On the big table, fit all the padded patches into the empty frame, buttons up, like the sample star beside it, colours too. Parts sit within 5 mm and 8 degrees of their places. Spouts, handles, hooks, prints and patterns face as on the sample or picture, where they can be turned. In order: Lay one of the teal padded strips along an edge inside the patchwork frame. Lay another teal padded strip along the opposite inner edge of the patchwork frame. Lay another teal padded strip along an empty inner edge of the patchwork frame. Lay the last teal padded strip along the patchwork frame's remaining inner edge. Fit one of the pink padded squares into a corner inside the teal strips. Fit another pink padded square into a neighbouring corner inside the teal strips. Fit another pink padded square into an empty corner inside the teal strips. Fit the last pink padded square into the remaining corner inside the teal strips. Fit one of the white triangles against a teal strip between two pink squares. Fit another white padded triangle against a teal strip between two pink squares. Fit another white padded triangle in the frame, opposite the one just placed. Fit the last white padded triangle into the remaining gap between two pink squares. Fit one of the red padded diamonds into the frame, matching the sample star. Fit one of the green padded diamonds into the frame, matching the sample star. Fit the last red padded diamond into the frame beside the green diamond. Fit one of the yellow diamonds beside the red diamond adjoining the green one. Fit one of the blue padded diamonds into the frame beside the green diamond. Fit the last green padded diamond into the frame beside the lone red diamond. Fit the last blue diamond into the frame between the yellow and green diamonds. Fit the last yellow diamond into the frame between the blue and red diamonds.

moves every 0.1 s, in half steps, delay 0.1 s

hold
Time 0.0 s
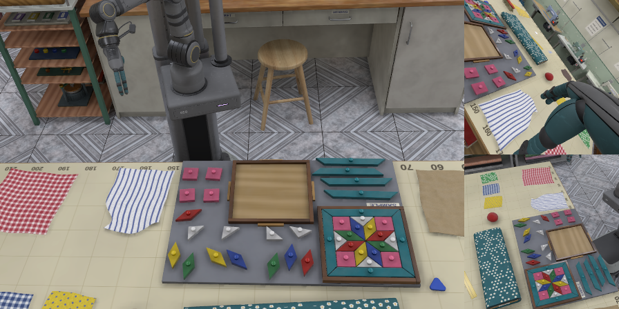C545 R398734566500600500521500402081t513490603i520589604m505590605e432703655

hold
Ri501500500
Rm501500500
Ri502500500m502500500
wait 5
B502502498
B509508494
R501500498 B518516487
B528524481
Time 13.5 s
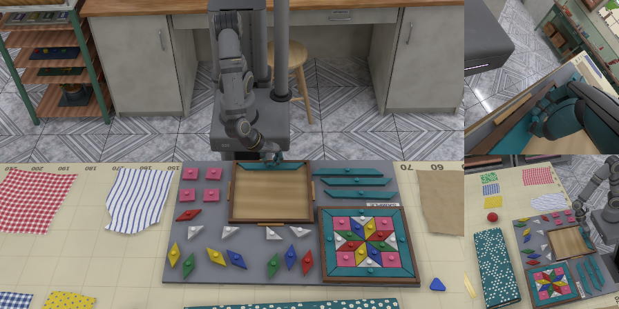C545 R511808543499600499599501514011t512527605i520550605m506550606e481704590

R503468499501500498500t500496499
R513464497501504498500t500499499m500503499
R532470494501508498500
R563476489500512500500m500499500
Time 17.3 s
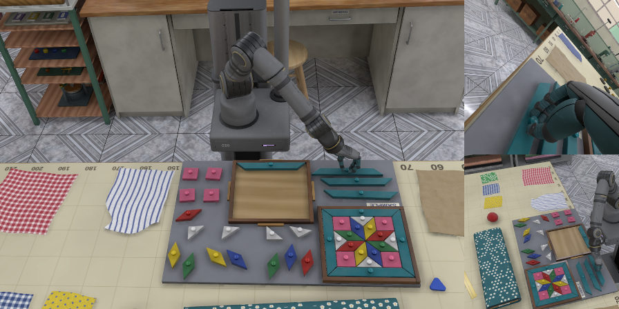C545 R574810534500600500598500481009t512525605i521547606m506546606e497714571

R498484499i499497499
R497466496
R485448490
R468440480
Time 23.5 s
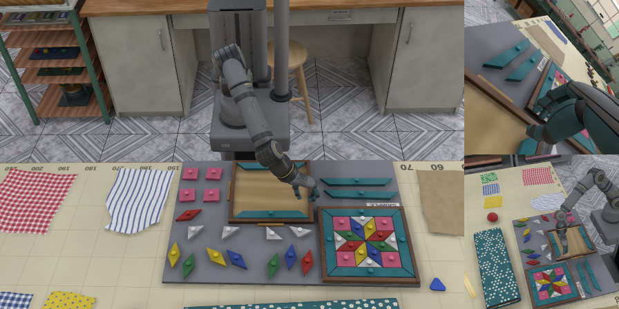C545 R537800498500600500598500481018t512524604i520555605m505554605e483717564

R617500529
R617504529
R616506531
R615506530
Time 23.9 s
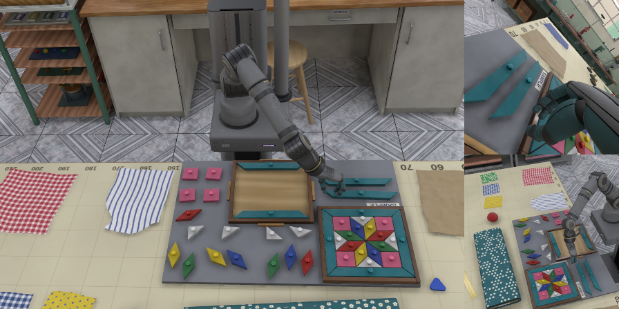C545 R557800503500600500598500481018t512524604i520554605m505554605e491718563

R605508527
R590512522
R561522517
R536530509
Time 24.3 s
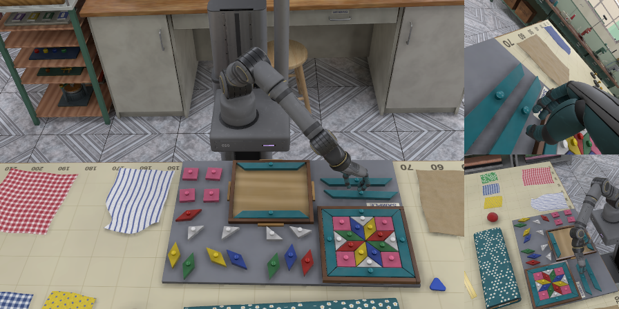C545 R576802508500600500598500481018t512524604i520554605m505554605e501722562

R515526505
hold
hold
hold
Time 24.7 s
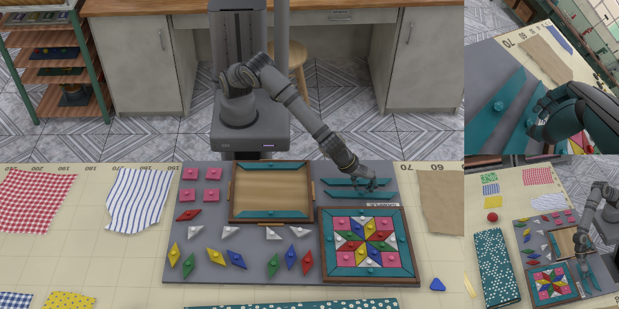C545 R581806509500600500598500481018t512524604i520554605m505554605e504725560

hold
hold
hold
R496496500
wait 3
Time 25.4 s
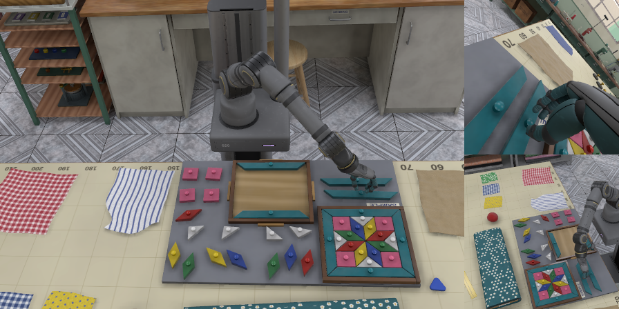C545 R581806509500600500598500481018t512524604i520554605m505554605e504724560

hold
R498506499
R498516499
R498522499
R498522499
R498514499
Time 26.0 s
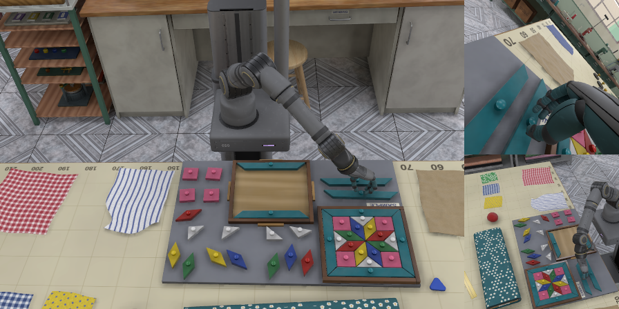C545 R581808509500600500598500481018t512524604i520554605m505554605e504725560

hold
hold
Rt500503500i500497500m500497500
Rt500505500i500495500m500495500
Ri500494500
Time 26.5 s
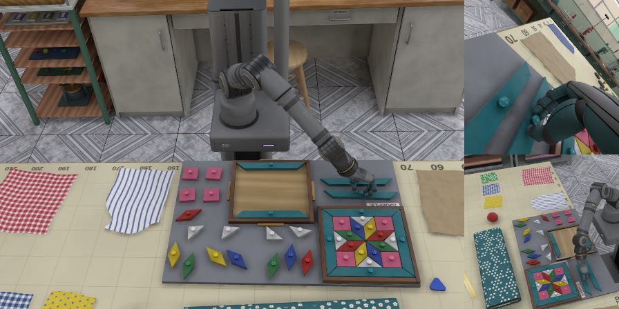C545 R581810509500600500598500481018t512524605i520554605m505554605e504726559

Rt500505500i500494500m500495500
Rt500505500i500494500m500495500
Rt500501500i500496500m500499500
Rt501505499i499498499m500498499
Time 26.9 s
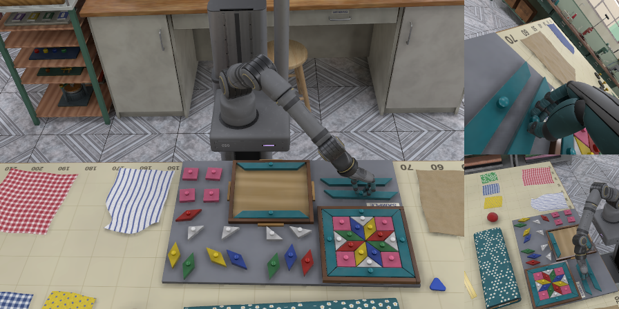C545 R581809509500600500598500481009t512528605i521548606m505549606e504726559

Rt501505498
R497498501t501508498i499496499m500496499
R498484499501500498500
R496468500500502496500
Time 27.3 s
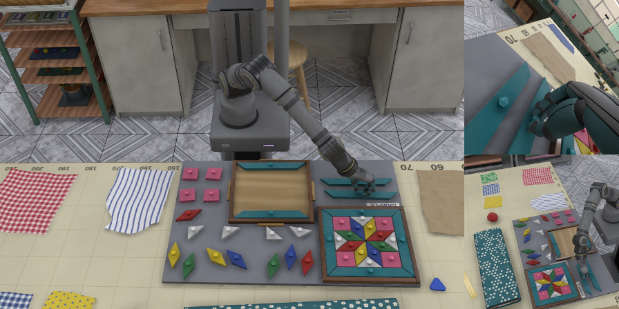C545 R581809509500600500598500481007t513528605i520548606m505549606e504726559

R491448500499512493500
R481442502500524491500
R469448505502536492500
R456464507502542492500
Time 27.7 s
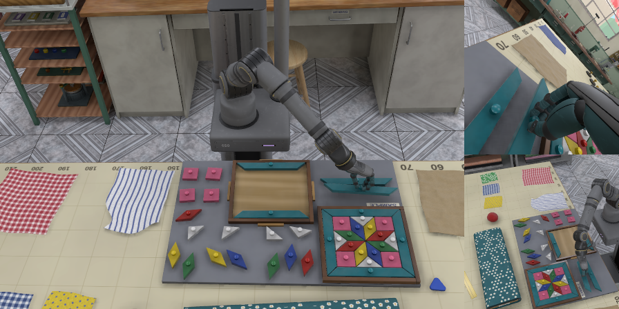C545 R579802509504600499596496473007t513528605i521547606m505549606e502722562

R447478507504546493500
R443488507504548493500
R443492507504548493500
R443496507504548493500
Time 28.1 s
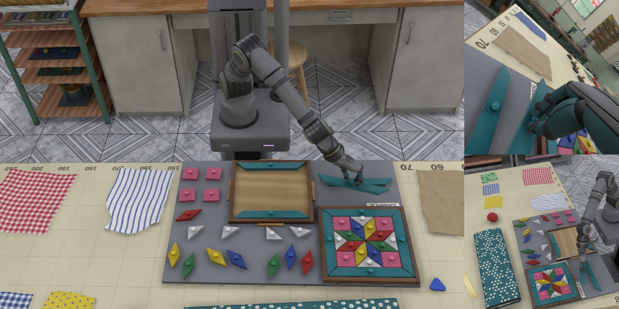C545 R571798510508600500585493449007t513528605i521547606m505549606e497714570

R445496508504548493500
R445498508505548494500
R445498508506548492500
R445498508506548492500
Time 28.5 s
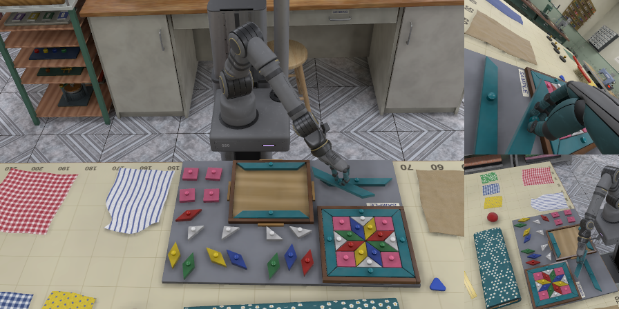C545 R562798512512599499567491427007t513528605i521547606m505548606e495709578

R443500507506548492500
R445500508508548493500
R444502510508548493500
R445502508508548493500
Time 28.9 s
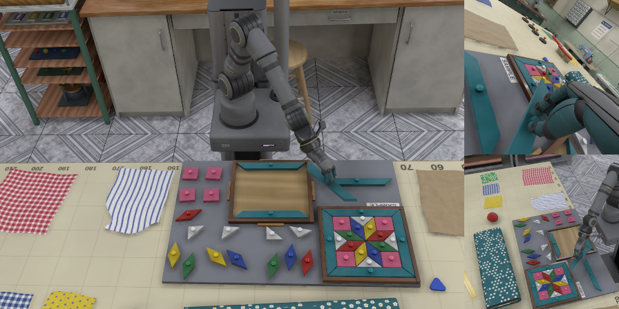C545 R553798513517599499544492411007t513528605i521547606m505548606e496706586

R443504507508548493500
R442504505510546494500
R442504505511548492500
R444504506511548492500
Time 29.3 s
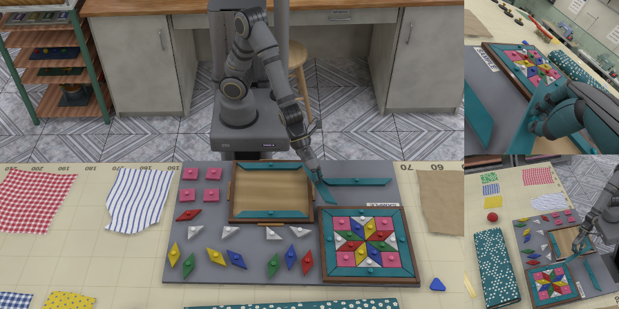C545 R544798515521598499518495402007t513528605i521547606m505548606e500705595

R451504505510546494500
R457508506510542494500
R470520503507532495500
R479532501504522497500
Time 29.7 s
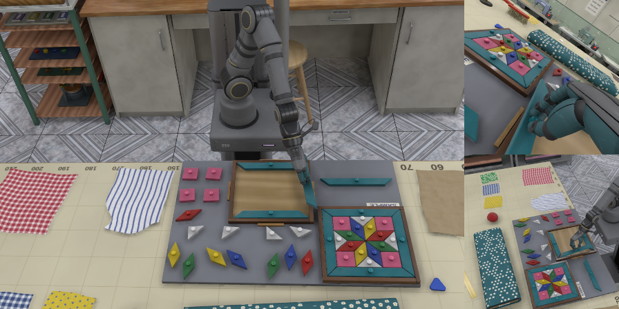C545 R537799516525597499492501400007t513528605i521547606m505548606e505706601

R489530499
hold
hold
hold
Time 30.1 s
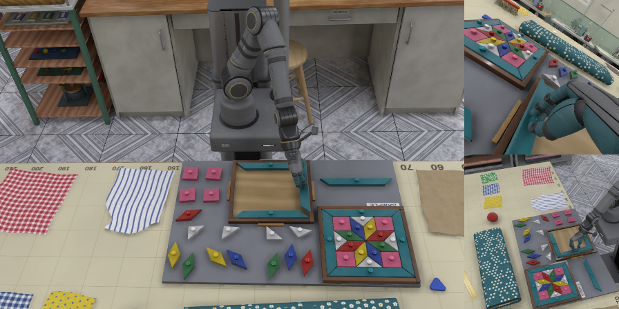C545 R535804516526597498485502401007t513528605i521547606m505548606e509707601

hold
hold
Rt500506498i499496498m500496498
R501500498
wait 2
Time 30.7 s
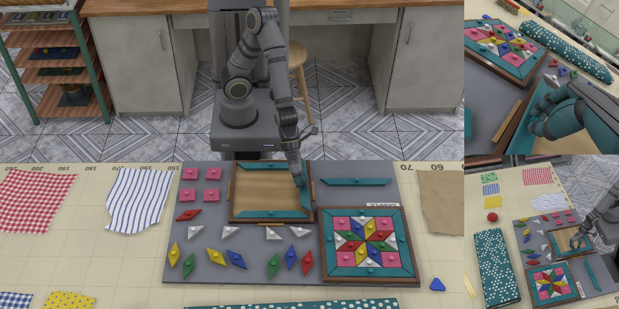C545 R535804516526597498485502401007t512528605i520547606m506548606e509707601

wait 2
R497502496500504500500
R496508496
R496514496500504500500
R496518496
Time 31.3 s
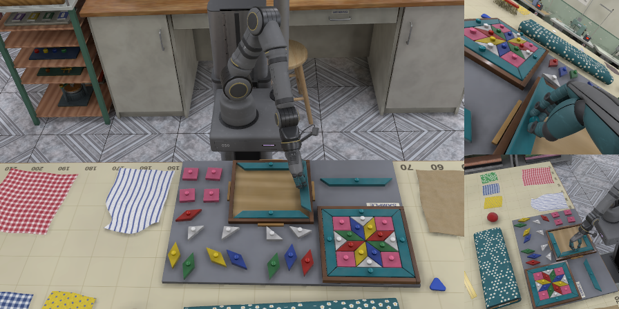C545 R535804516526597498484502401007t512528605i520546606m506548606e510708601

R495514497501502503500
R494510499501502507500
R498506499502500519500
R504506500502500528500t502506498i499498499
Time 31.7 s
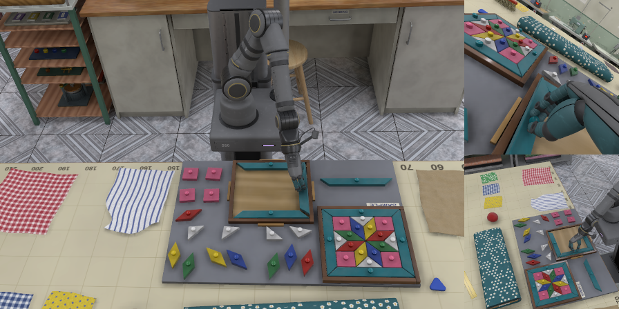C545 R534807516524597498482502402007t512528605i520546606m506548606e512709599

R512506499502500537500
R514504498500500536500e591568550
R513504497500500527500e567554535
hold
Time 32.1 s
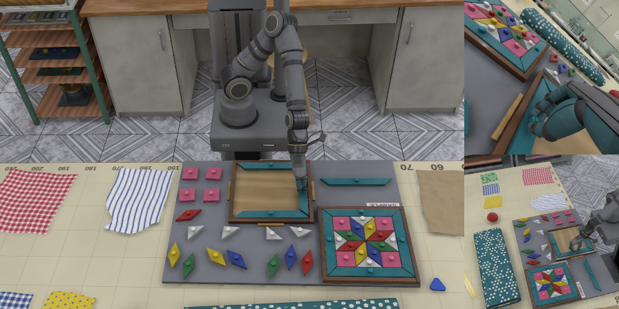C545 R535808516506600499482500402007t513528605i520547605m506548605e525717606

R501500498500500504500
hold
hold
hold
R498502499e492494494
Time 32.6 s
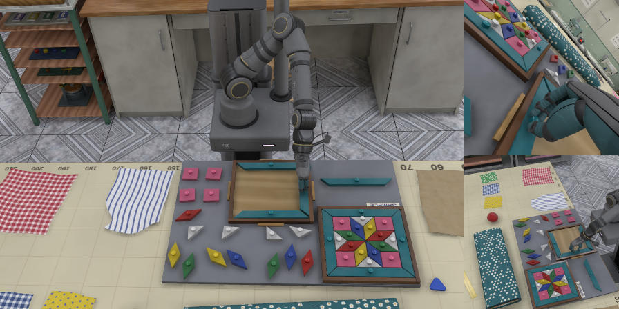C545 R536808516500600499482499402007t513528604i520547605m506548605e529720609

Re486488488
Re481482484
Rt500504499m500498499
R498502499t500501500i500499500m500499500e487488487
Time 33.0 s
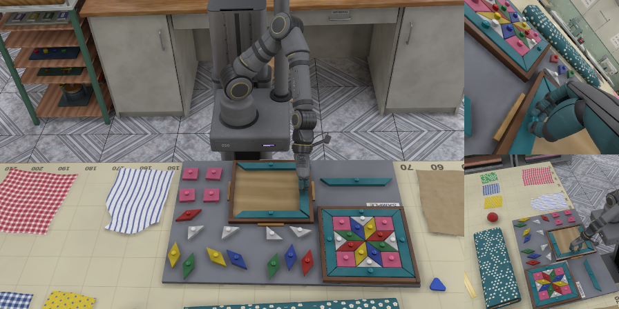C545 R536808516500600499482499402007t513528604i520547605m506548605e528719607

Rt500499500i500501500m500501500
Rt500498500i500502500m500502500
R498500499t500498500i500502500m500502500
Rt500497500i500503500m500503500
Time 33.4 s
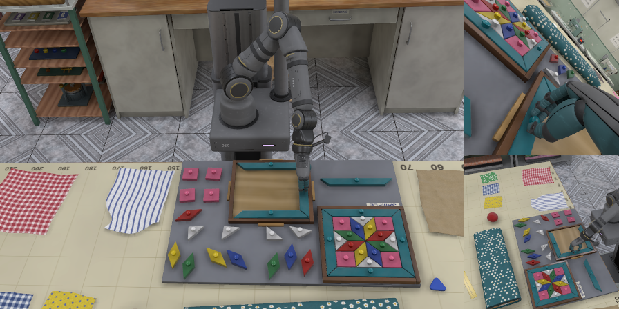C545 R536808516500600499482499402009t513527604i520548606m506549606e526717606

R498492499t500495500i500504500m500505500
R498478499t500494500m500505500
R503466499t500497500i500504500m500504500
R517466502502502501500t500501500
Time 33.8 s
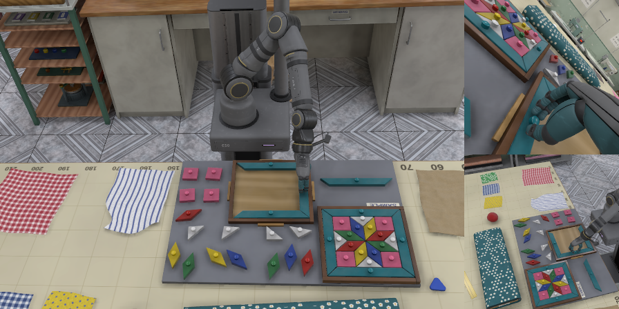C545 R536807516500600499482499402017t512523604i520552606m506553605e525717606

R538472505502504501500
R571474510502506501500
R599478516500508500500m500499500e529526519
R617484520501508498500
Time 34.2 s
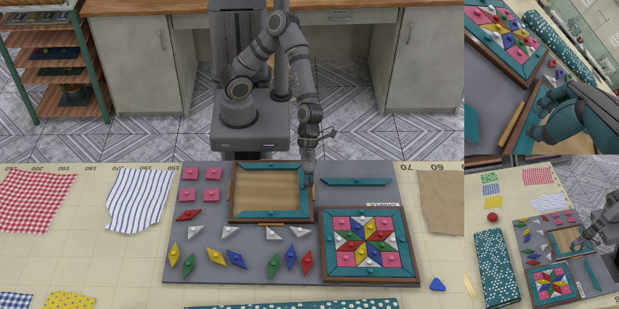C545 R542802516500600499480499402019t513523604i520555606m506555606e526717609

R622492520501510498500
R622498520501508498500
R617504520500508500500
R607510519500508500500
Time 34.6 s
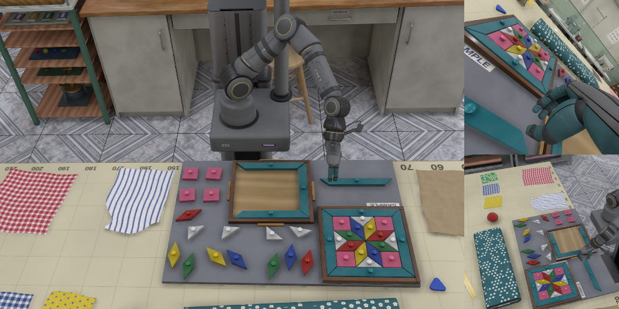C545 R562800520500600500475500403018t513524604i520555606m506554606e532724611

R587516514500508500500
R558526509
R531530504
R513524502501500498500
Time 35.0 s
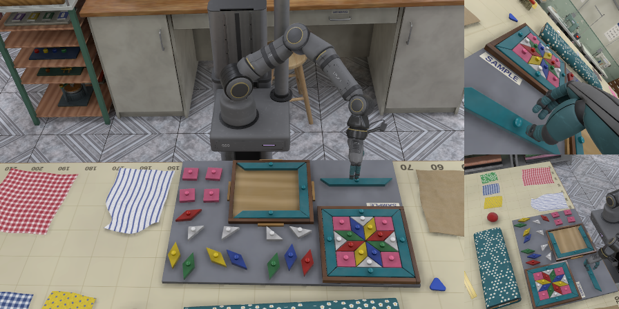C545 R578803522499600499471499404018t513524604i520555606m506554606e539733610

R503512499
hold
hold
R496506498
